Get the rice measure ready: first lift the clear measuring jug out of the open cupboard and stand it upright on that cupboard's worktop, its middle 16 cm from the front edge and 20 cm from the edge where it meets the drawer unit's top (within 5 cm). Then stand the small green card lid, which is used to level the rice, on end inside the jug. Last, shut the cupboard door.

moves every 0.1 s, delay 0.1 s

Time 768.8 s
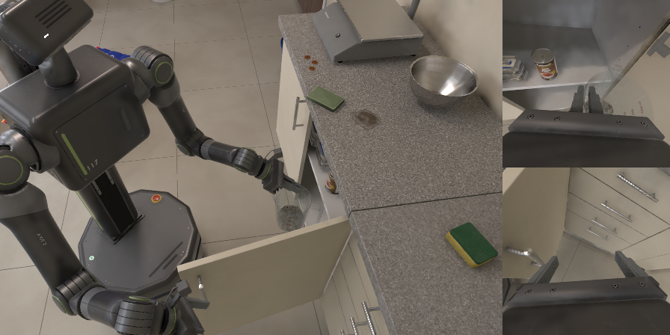C552 R480724308569571513551465421110e388726328 L539747421582556488490493401009e444742473

L488499500
hold
hold
hold
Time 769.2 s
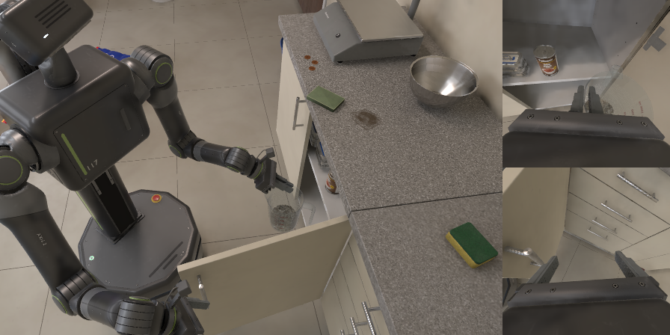C552 R480724308569571513551465421110e388726328 L535747421582556488490493401009e438743471

L499498500499500500497
hold
hold
R499496500 L499495500
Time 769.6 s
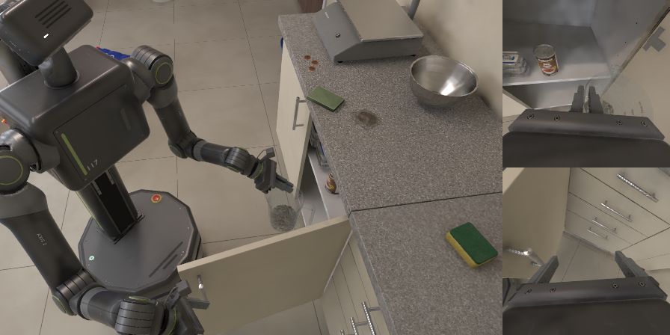C552 R480724308569571513551465421110e388726328 L535747421582556488490493401009e438743471

R499492500e501492500 L499491500500500500504e503492500
R499487501e501486501 L500486500e502486500
R499482501e501482501 L499482501e501482500
R499479501e501480500 L499478501499500500500e502481500
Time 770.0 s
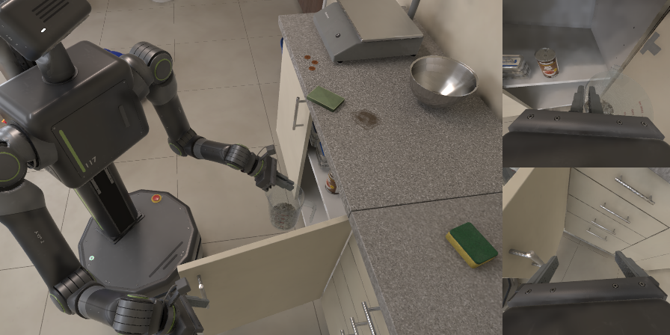C552 R480719308569571513551465421110e388722328 L535742421582557488490493401009e438740471

R499475500e502478498 L499474500e504479500
R499475500e502478498 L499474500e504479499
R500476500e502478499 L499476500e503480499
R500480501e501480500 L499479500e501480499
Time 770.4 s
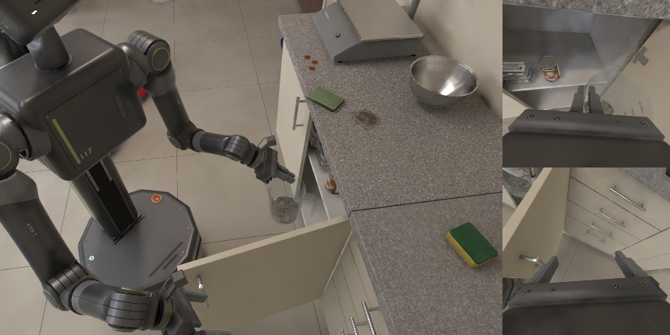C552 R480709308569571513551465421110e388713327 L535732421581557488490493401009e439731471

R499481501e500480501 L499480500e501480500
R499479501e500480500 L499479501e501479500
R499478500e501479500 L499477501e502479500
R499478500e501479499 L499477500e502479499
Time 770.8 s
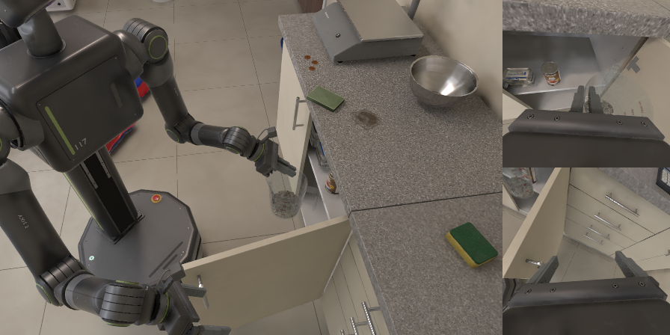C552 R480700308569571513551465421110e389704327 L535723421581557488490493401009e439722471

R499479501e501480500 L499478500e502480499
R499480501e501480501 L499480500e501480499
R499480501e501480500 L499479501e501480500
R499480500e501480500 L499479501e501480500
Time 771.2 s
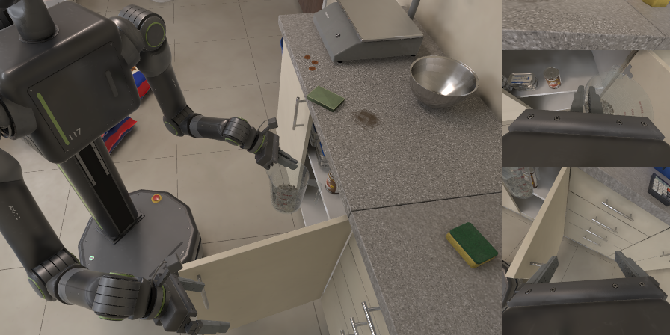C552 R480691308569571513551465421110e389695327 L535714421581557488490493401009e439713471

R499479500e501480500 L499478500e502480499
R499480501e501480500 L499479500e501480499
R499479501e501480500 L499479500e501480499
R499479501e501480500 L499479501e501480499
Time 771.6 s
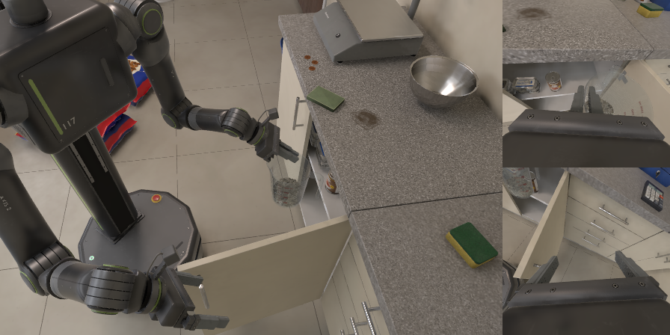C552 R480682308569571513551465421110e389686327 L535705421581557488490493401009e439704471

R499479500e501480500 L499479500e501480499
R499479500e501480500 L499478500e502480499
R499479500e501480500 L499478500e502480499
R499480501e501480500 L499479501e501480500
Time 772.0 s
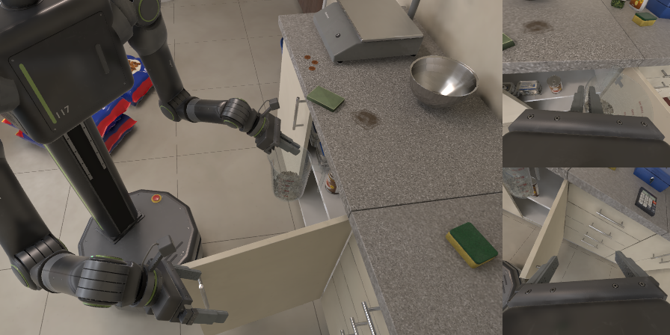C552 R480673308569571513551465421110e389677327 L535696421581557488490493401009e439696471

R498480501e501480500 L498479501e501480500
R498480501e501480500 L498479501e501480499
R499481500e501480501 L499481500e501480499
R499486500e500482503 L499485500e499480500
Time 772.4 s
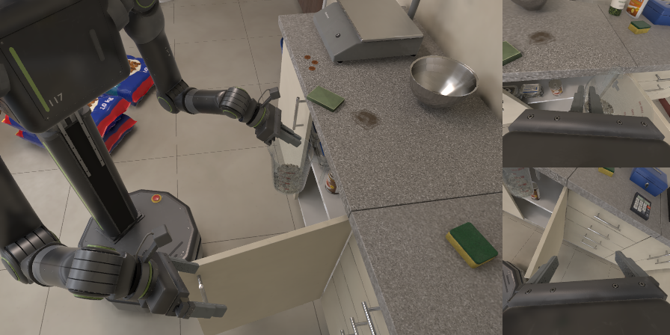C552 R480664308569571513551465421110e388668327 L535687421581557488490493401009e439687471

R499491501e500488502 L499490500e499486500
R499495501
hold
hold
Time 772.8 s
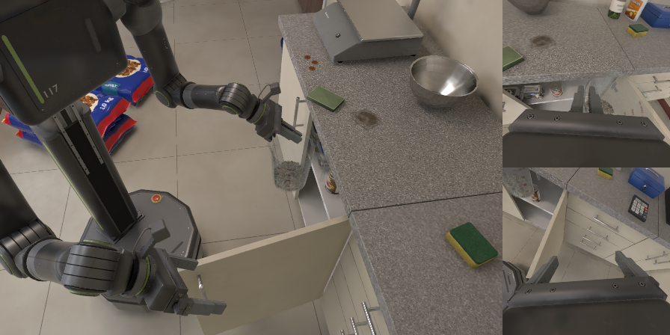C552 R480661308569571513551465421110e388663328 L535685421581557488490493401009e438681471

hold
hold
L500487501498502501500
L503476502496505501500
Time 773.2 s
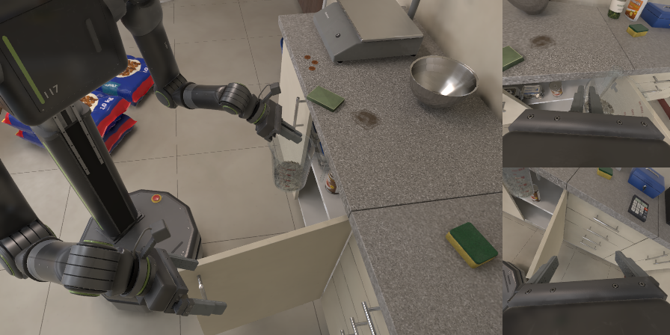C552 R480661308569571513551465421110e388663328 L535684421581557487490492401009e438681471

L512468503496505501500
L521465506497503501500
L531465509
L537469511499499499500
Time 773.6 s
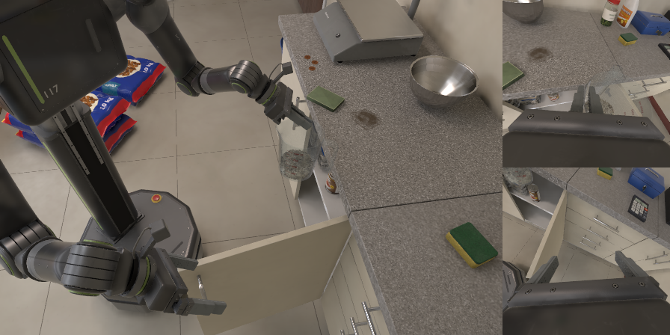C552 R480661308569571513551465421110e388663328 L542670423579558479484488402009e454677480

L541476513500498498500
L542483514501497498500
L544490515501496499500
L545495515502496500500
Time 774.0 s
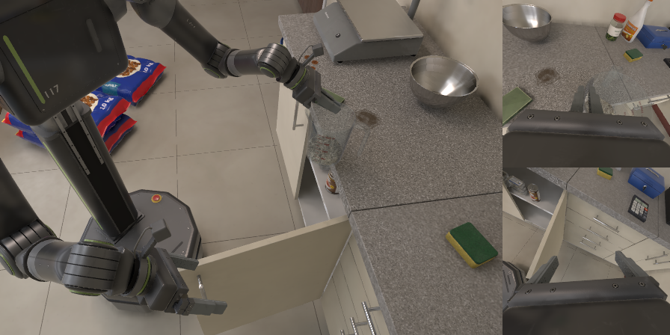C552 R481661308569571513551465421110e388663328 L562662428580557483487489401009e474665488

L545498515502496500500
L544498515502497500500
L543498516502497500500
L543498517501497500500
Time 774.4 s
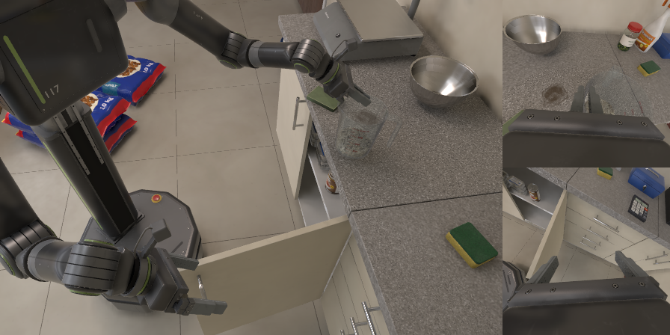C552 R481661308569571513551465421110e388663328 L583662435581558490493493401009e486656487

L539500515500498499500
L531501513499499498500
L517507508
L505510503
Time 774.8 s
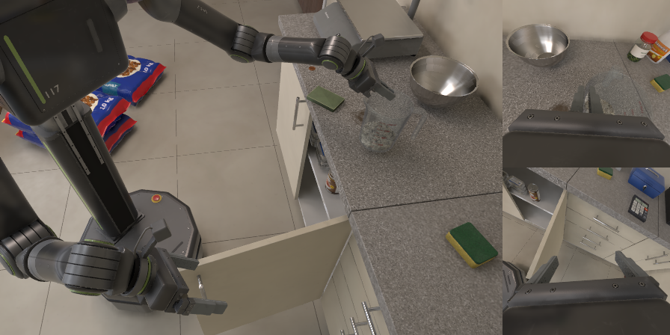C552 R481661308569571513551465421110e388663328 L600663442582557492496493400009e494649485

L498507499
hold
hold
hold
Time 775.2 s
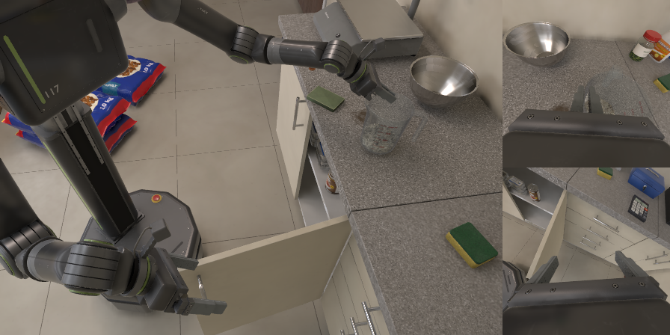C552 R480661308569571513551465421110e388663328 L600666442582557492496493400009e494650484

hold
L498498500
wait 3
L497499500
L497501500
